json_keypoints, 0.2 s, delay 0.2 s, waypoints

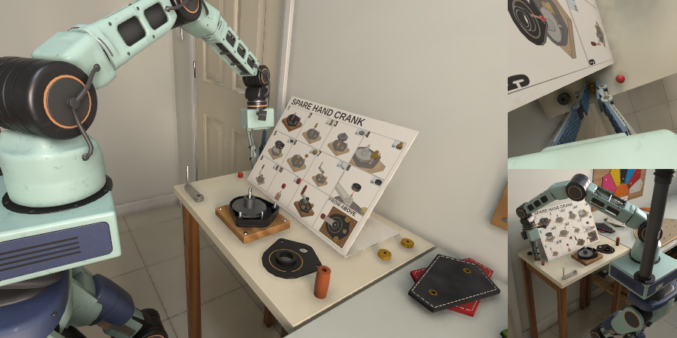R 562 291 39, 0 -16 -99, -100 4 -1, 15. Base. Camera 88 -520 416, 45 80 -39, 88 -47 5
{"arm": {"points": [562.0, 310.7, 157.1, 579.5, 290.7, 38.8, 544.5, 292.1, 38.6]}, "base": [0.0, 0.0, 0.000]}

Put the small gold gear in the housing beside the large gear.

{"arm": {"points": [553.7, 308.6, 176.7, 563.2, 289.2, 58.2, 543.2, 290.1, 58.2]}, "base": [-0.6, 0.1, 0.000]}
